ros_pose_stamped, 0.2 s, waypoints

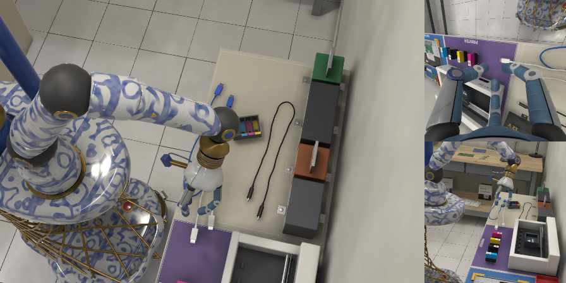R 441 38 138, -10 -52 -85, 25 81 -53, 28, tips 0 -22 147, 19 11 147, -19 11 147. Base. Camera 679 -269 1303, -21 37 -90, 91 41 -4
pose: {position: {x: 0.4409, y: 0.0378, z: 0.1383}, orientation: {x: -0.135, y: -0.952, z: 0.275, w: 0.012}}
gripper: {position: 0.0278}
thumb: {thumb_x: 0.0000, thumb_y: -0.0217, thumb_z: 0.1466}
index: {index_x: 0.0189, index_y: 0.0112, index_z: 0.1465}
middle: {middle_x: -0.0189, middle_y: 0.0112, middle_z: 0.1465}
base: {forward: 0.0000, left: 0.0000, turn_left: 0.000}

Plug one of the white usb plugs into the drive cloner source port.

pose: {position: {x: 0.4461, y: 0.0537, z: 0.1235}, orientation: {x: -0.059, y: -0.950, z: 0.306, w: -0.008}}
gripper: {position: 0.0281}
thumb: {thumb_x: 0.0000, thumb_y: -0.0215, thumb_z: 0.1465}
index: {index_x: 0.0192, index_y: 0.0113, index_z: 0.1466}
middle: {middle_x: -0.0192, middle_y: 0.0113, middle_z: 0.1466}
base: {forward: -0.0001, left: 0.0001, turn_left: 0.000}
